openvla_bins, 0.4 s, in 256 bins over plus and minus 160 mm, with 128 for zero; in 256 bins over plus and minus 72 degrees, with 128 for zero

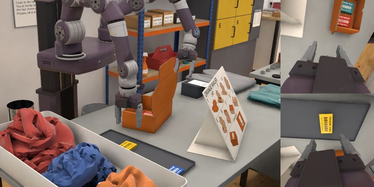R -47 116 1476, 1 94 34, -91 -13 39, 80. L 220 -102 1873, -22 96 -14, -92 -16 36, 66. Base. Camera 731, 3 -94 -34

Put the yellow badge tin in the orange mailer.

121 169 125 130 137 134 218 128 128 128 128 128 128 179 128 128 128
